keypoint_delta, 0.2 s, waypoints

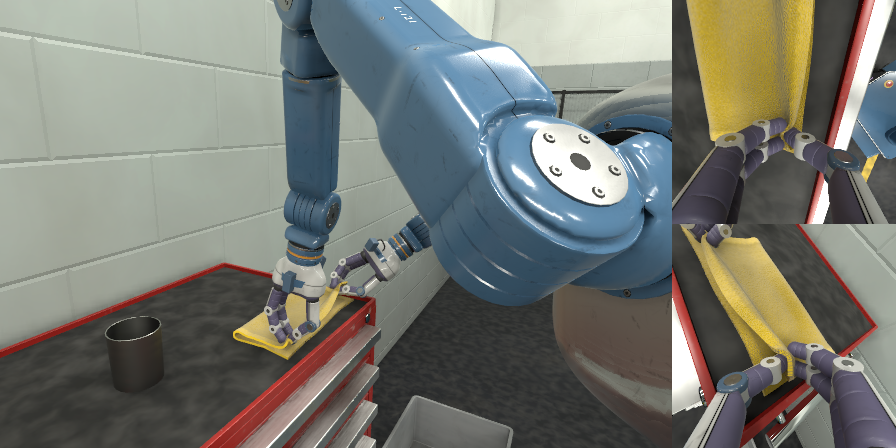R 15 359 840, -80 60 -8, -45 -50 74, 0, tips 0 0 143, 12 12 145, -12 12 145. L -77 361 649, -18 98 10, 88 21 -44, 0, tips 0 8 145, 12 -5 147, -12 -6 146. Camera 389, 0 24 97, 100 -1 0

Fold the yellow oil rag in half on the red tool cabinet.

R500501500500499500500499500t500501496i500495497m500494497 L500500500500500501500500501t500492493i500504496m500504496
